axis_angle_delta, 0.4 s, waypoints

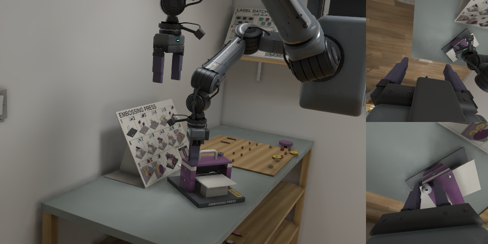R 429 94 989, 0 0 -100, 57 -82 0, 34. L 432 315 1299, 0 0 -100, 0 -100 0, 94. Base. Camera -181 1391 1459, 44 -87 -23, -88 -47 8

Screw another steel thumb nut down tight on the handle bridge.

right position: 0.0 0.0 0.1; rotation: -0.01 0.01 1.00 54.0
left position: 0.0 0.0 0.0
base: 0.0 0.0 0.0
